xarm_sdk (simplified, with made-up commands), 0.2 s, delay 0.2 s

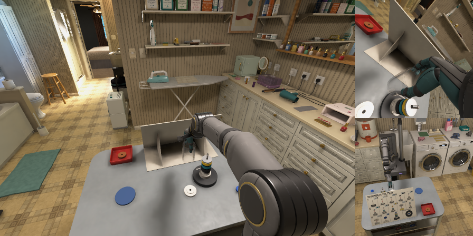R 544 -29 1071, 0 1 -100, 100 -1 0, 52, tips 13 8 105, 18 72 106, 3 72 105. Base. Camera 28 139 1538, 84 -19 -51, -22 -98 0
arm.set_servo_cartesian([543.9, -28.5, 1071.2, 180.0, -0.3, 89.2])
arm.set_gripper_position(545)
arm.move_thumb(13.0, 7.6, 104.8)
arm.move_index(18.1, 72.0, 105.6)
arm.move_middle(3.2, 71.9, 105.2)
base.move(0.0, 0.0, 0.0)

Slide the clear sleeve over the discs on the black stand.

arm.set_servo_cartesian([529.7, -95.5, 1116.5, 180.0, -0.1, 72.3])
arm.set_gripper_position(387)
arm.move_thumb(13.7, 21.6, 103.8)
arm.move_index(17.8, 63.4, 105.4)
arm.move_middle(3.4, 66.4, 104.4)
base.move(0.1, -0.2, 0.0)
